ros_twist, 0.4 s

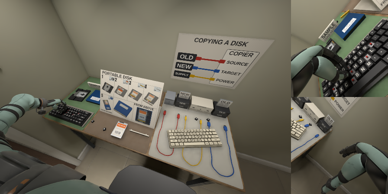R 299 -478 243, 0 0 -100, 100 0 0, 81, tips 13 -10 103, 18 89 104, 3 90 105. L 325 718 57, 0 -1 -100, -100 4 0, 12, tips 13 -27 105, 20 -51 105, 6 -51 105. Base. Head 19 43. Camera 105 27 628, 64 23 -73, 32 -95 -2

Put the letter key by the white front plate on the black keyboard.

right_twist: {linear: {x: 0.000, y: 0.000, z: 0.000}, angular: {x: 0.00, y: 0.00, z: 0.00}}
right_gripper: {position: 0.081}
right_thumb: {thumb_x: 0.000, thumb_y: 0.000, thumb_z: 0.000}
right_index: {index_x: 0.000, index_y: 0.000, index_z: 0.000}
right_middle: {middle_x: 0.000, middle_y: 0.000, middle_z: 0.000}
left_twist: {linear: {x: 0.002, y: 0.000, z: -0.011}, angular: {x: 0.00, y: 0.00, z: 0.03}}
left_gripper: {position: 0.000}
left_thumb: {thumb_x: 0.000, thumb_y: 0.000, thumb_z: 0.000}
left_index: {index_x: 0.000, index_y: 0.000, index_z: 0.000}
left_middle: {middle_x: 0.000, middle_y: 0.000, middle_z: 0.000}
cmd_vel: {linear: {x: 0.000, y: 0.000}, angular: {z: 0.000}}
head: {pan: 0.00, tilt: 0.00}
